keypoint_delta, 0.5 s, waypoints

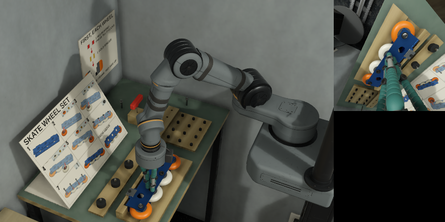R -40 1239 1024, 0 100 0, -63 0 -77, 9. Base. Camera 1304, 1 66 75, 100 -1 0

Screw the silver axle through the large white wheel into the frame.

R499500500504500474501500526
